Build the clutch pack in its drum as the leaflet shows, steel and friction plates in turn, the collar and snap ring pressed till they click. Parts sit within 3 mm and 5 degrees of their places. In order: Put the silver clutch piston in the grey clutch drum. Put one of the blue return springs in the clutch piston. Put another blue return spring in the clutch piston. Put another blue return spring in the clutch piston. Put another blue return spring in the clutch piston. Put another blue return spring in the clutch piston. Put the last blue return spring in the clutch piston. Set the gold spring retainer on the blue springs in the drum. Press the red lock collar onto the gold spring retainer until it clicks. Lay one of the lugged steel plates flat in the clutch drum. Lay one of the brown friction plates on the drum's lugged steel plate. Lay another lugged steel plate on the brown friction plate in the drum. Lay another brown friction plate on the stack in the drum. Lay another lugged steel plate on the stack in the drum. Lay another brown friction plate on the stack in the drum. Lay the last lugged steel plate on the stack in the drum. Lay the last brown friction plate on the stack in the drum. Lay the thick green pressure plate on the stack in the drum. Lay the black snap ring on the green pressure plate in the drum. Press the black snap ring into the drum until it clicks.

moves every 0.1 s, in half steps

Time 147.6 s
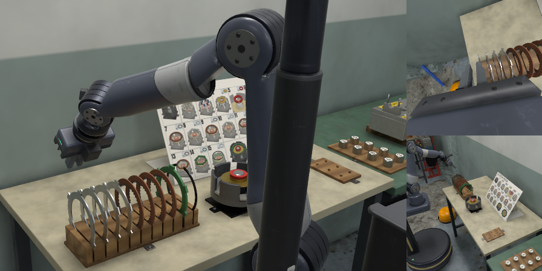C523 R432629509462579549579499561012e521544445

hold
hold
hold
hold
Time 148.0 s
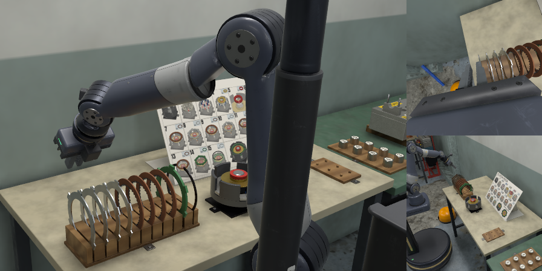C523 R433629509462579549579500561012e521544445

hold
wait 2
R505514503
R507530505
R507542507
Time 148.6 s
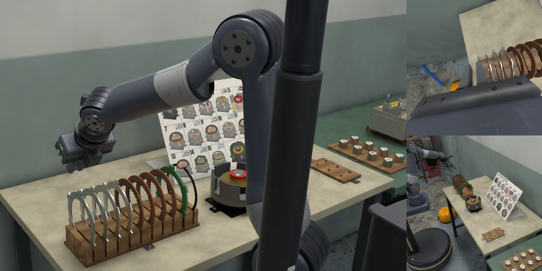C523 R433634510462579549579500561012e520544446

R507548507498502500500
R507550507
R507550507
R507542503
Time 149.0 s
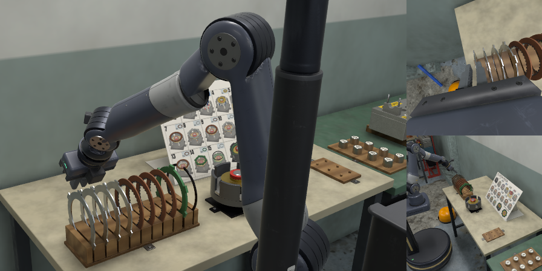C523 R434645511463579549580500561012e515546449

R504532501
R502518500
hold
R502498500
hold
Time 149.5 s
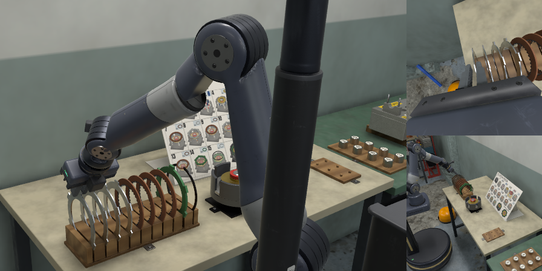C523 R434648511463579549579500561012e513547451

R502498500500500500488
hold
hold
hold
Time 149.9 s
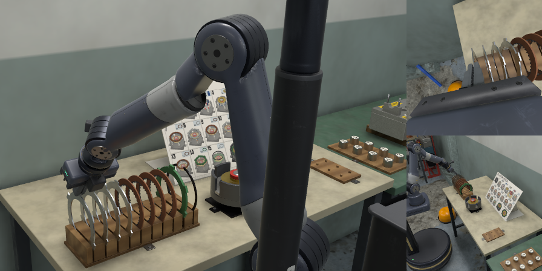C523 R434648511463579549579500561002e513547451

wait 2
R502482502
R504462501498500502500
R516434497495500509500
R530414495491500516500
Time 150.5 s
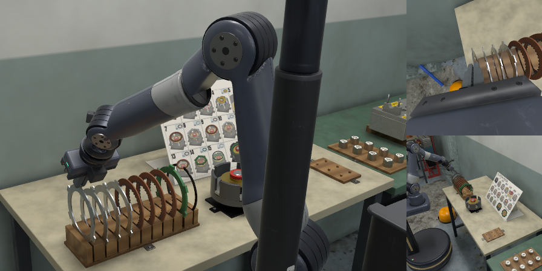C523 R435641511461579547579503561002e518545448

R542408497484500523500
R553414503478502526500
R565422511479504528500
R572426516479506530500
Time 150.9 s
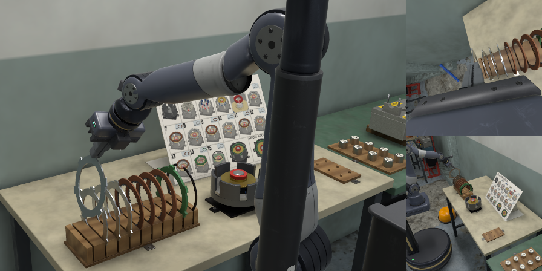C523 R446622511447576537577527557002e535541440

R575438521480512528500
R580446527482518527500
R582462528486522525500
R585470532488524522500
